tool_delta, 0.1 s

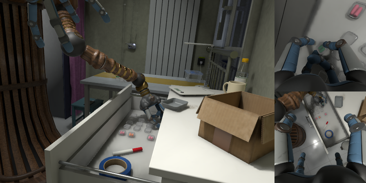R -200 -15 603, 35 83 43, 18 39 -90, 195, tips 0 -110 179, 109 0 179, 0 109 179, -109 0 179. L 162 451 990, 50 81 -32, -54 0 -84, 31, tips 0 26 179, 40 0 179, 0 -24 180, 26 0 113. Camera 1078, 2 26 96, 100 -7 0

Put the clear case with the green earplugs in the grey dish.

R500500500500500500500 L503501478500500500485t500492496i500500500m500511494r500500501
